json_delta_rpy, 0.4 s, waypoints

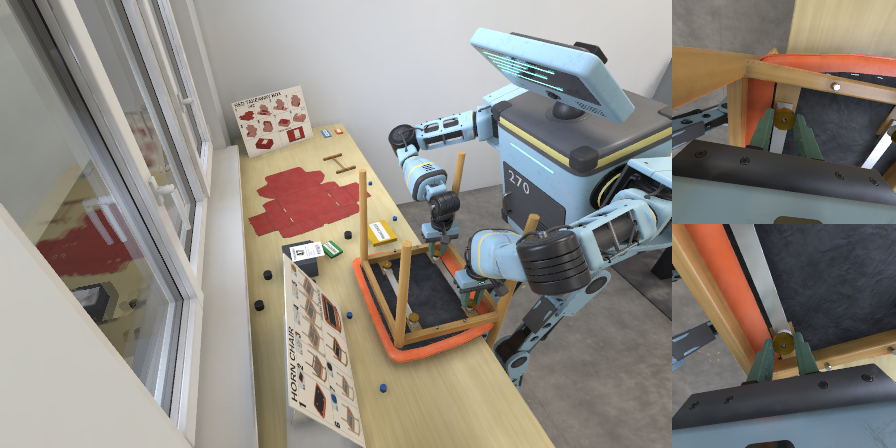R 305 -107 73, 0 -1 -100, 100 -10 0, 27. L 305 117 75, 0 1 -100, 100 -5 0, 28. Base. Camera 807 709 945, -15 -77 -62, -97 24 -6

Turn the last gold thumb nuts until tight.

{"right": {"position": {"x": -0.6, "y": 0.7, "z": -0.4}, "rotation": {"roll": 0.2, "pitch": -0.2, "yaw": 22.6}, "grip": 0.35}, "left": {"position": {"x": 0.2, "y": 0.3, "z": 2.2}, "rotation": {"roll": -0.1, "pitch": -0.1, "yaw": 22.6}, "grip": 0.37}}
